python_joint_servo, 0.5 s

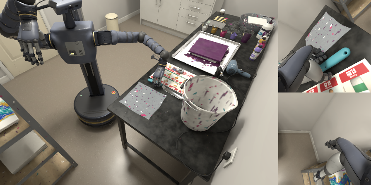R joints 130 4 -77 53 -95 103 -131, 553 3 502, 0 0 -100, 100 0 0, 96, tips 15 -12 123, 21 106 124, 4 106 125, -13 107 122, -28 104 102. L joints 120 118 -117 92 108 -68 -75, 322 606 22, 12 13 -98, -73 68 0, 48, tips 15 -16 124, 21 -78 125, 4 -79 125, -12 -79 122, -27 -81 109. Torso joints 558. Camera 1177 351 898, -66 8 -75, 12 99 0
right.servo_j([2.275, 0.067, -1.339, 0.927, -1.666, 1.795, -2.285])
right.gripper.move(0.096)
right.move_thumb(0.015, -0.012, 0.123)
right.move_index(0.021, 0.106, 0.124)
right.move_middle(0.004, 0.106, 0.125)
right.move_ring(-0.013, 0.107, 0.122)
right.move_little(-0.028, 0.104, 0.102)
left.servo_j([2.096, 2.059, -2.046, 1.607, 1.887, -1.191, -1.313])
left.gripper.move(0.048)
left.move_thumb(0.015, -0.016, 0.124)
left.move_index(0.021, -0.078, 0.125)
left.move_middle(0.004, -0.079, 0.125)
left.move_ring(-0.012, -0.079, 0.122)
left.move_little(-0.027, -0.081, 0.109)
torso.move(0.558)

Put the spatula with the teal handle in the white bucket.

left.servo_j([2.096, 2.060, -2.050, 1.608, 1.888, -1.186, -1.316])
left.gripper.move(0.038)
left.move_thumb(0.015, -0.021, 0.124)
left.move_index(0.021, -0.073, 0.125)
left.move_middle(0.004, -0.074, 0.125)
left.move_ring(-0.012, -0.074, 0.122)
left.move_little(-0.027, -0.075, 0.109)
